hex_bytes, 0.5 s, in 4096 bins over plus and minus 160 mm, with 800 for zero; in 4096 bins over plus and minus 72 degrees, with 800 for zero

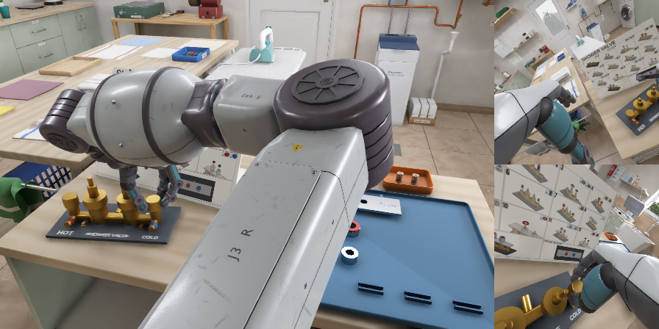R -210 474 646, -2 100 0, 84 1 55, 21, tips 21 37 153, 34 78 155, 9 78 154. L -563 233 647, 0 100 0, -22 0 -98, 119, tips 21 14 152, 30 -130 154, 6 -130 154. Camera 547, 0 51 86, 100 1 0

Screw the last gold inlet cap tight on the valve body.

8017FF8017F4803868F157DE72184B80986E8228068638277FF801800800800800000800800800800800800800800800
